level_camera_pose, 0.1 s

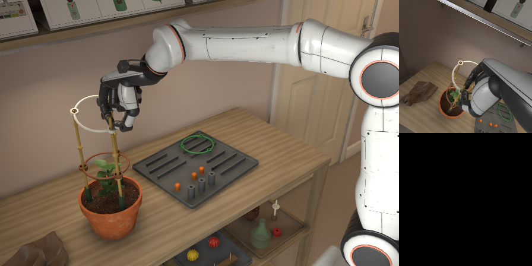R -210 513 860, -22 97 -13, -69 -6 73, 0, tips 25 50 154, 27 77 155, 9 64 90, -15 61 80, -31 59 73. Camera 887, 1 52 85, 100 -1 0
R447628465478597487431494573000t500500500i500500500m500500500r500500500l500500500

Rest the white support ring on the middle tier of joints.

R448635465478597487431494573000t500504499i500496499l501500500
